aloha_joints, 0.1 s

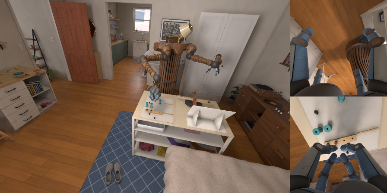R joints 74 94 -106 83 97 -76 10, 619 -647 990, -1 1 -100, 100 -6 -1, 24, tips 0 -22 178, 22 0 179, 0 22 179, -22 0 179. L joints 6 86 85 126 -91 -95 30, 251 662 1080, 0 0 -100, 95 -31 0, 195, tips 0 110 179, 110 0 179, 0 -110 179, -110 0 179. Torso joints 359. Base. Camera 1700 -1247 1790, -78 34 -53, 37 93 6
[0.107, 1.509, 1.491, 2.197, -1.581, -1.659, 0.525, 1.00, 0.000, 0.110, 0.179, 0.110, 0.000, 0.179, 0.000, -0.110, 0.179, -0.110, 0.000, 0.179, 1.290, 1.648, -1.844, 1.445, 1.697, -1.333, 0.182, 0.12, 0.000, -0.022, 0.178, 0.022, 0.000, 0.179, 0.000, 0.022, 0.179, -0.022, 0.000, 0.179, 0.359, 0.000, 0.000, 0.000]

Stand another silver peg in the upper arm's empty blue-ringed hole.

[0.107, 1.509, 1.490, 2.197, -1.581, -1.659, 0.525, 1.00, 0.000, 0.110, 0.179, 0.110, 0.000, 0.179, 0.000, -0.110, 0.179, -0.110, 0.000, 0.179, 1.281, 1.620, -1.851, 1.366, 1.679, -1.327, 0.120, 0.12, 0.000, -0.021, 0.178, 0.021, 0.000, 0.178, 0.000, 0.022, 0.179, -0.022, 0.000, 0.179, 0.359, 0.000, 0.000, 0.000]
